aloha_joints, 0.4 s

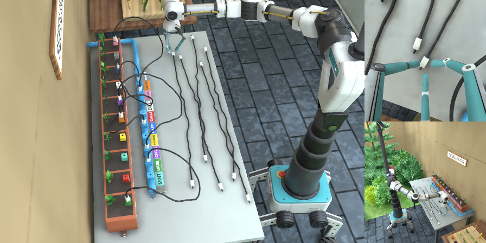R joints 67 46 -60 55 69 -89 -1, 661 -537 833, 0 0 -100, 100 9 0, 27, tips 0 -20 199, 17 10 199, -17 10 200. Torso joints 360. Base. Camera 617 1095 2294, 0 -62 -78, -100 0 0
[1.172, 0.810, -1.052, 0.961, 1.212, -1.556, -0.010, 0.15, 0.000, -0.020, 0.199, 0.017, 0.010, 0.199, -0.017, 0.010, 0.200, 0.360, 0.000, 0.000, 0.000]

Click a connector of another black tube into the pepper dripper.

[1.146, 0.792, -1.054, 0.933, 1.206, -1.522, -0.035, 0.16, 0.000, -0.020, 0.200, 0.017, 0.010, 0.199, -0.017, 0.010, 0.199, 0.360, 0.000, 0.000, 0.000]
